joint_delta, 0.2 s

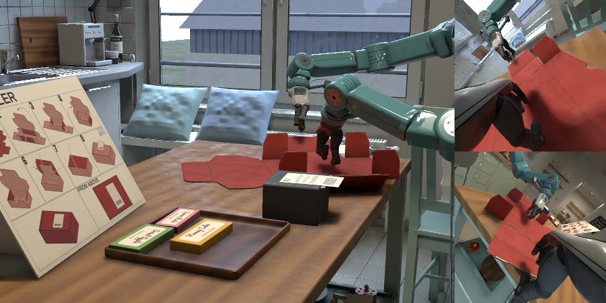R joints 69 54 -65 80 114 -64 -66, 530 -261 898, 3 13 -99, 22 97 14, 26, tips 17 18 106, 16 76 108, 7 43 74. L joints 55 16 -45 86 63 -79 -34, 511 23 871, 0 1 -100, -18 98 1, 27, tips 16 -18 107, 16 -76 108, 6 -43 74. Torso joints 285. Base. Camera 873 1628 1253, -6 -98 -21, -100 7 0

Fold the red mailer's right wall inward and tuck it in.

R472487500479496517473499t500500500i500500500m500500500 L481498494476493526475499t500500500i500500500m500500500 B500500500
